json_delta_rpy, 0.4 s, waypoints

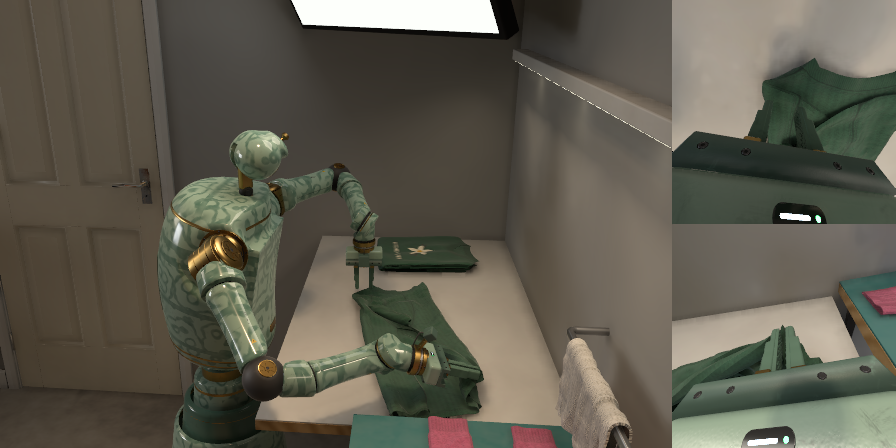R 696 -263 900, 95 17 -26, 17 -98 1, 7. L 391 241 874, 0 1 -100, 100 10 0, 31. Base. Camera 575 -1563 1708, -14 93 -33, 99 14 -1

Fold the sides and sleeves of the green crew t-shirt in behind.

{"right": {"position": {"x": 0.3, "y": -0.2, "z": -0.5}, "grip": 0.04}, "left": {"position": {"x": 32.3, "y": -28.7, "z": 17.8}, "rotation": {"roll": 0.0, "pitch": 0.1, "yaw": -13.5}, "grip": 0.40}, "base": {"forward": 0.1, "left": -0.1, "turn_left": 0.0}}
